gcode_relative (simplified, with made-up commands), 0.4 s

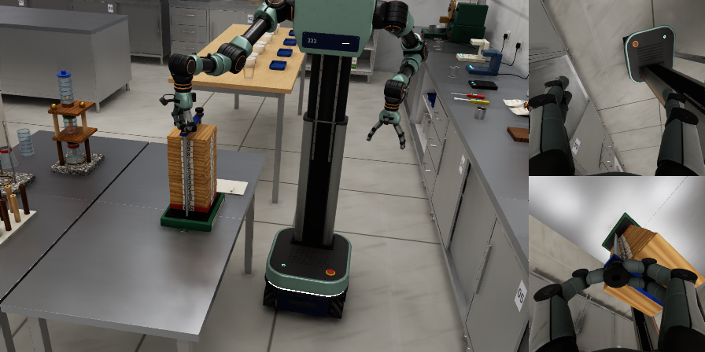R 619 -452 403, 0 0 -100, -72 -69 0, 21, tips 0 -22 129, 12 15 130, -12 18 131. L 124 281 251, 0 0 -100, -27 -96 0, 126, tips 0 75 145, 12 -74 147, -12 -74 147. Base. Camera 2212 133 1085, -88 -16 -45, -20 98 4

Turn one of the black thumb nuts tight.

T1 G91 G1 X0.2 Y0.3 Z0.2 A0.4 B-0.1 C-41.4 S6.4
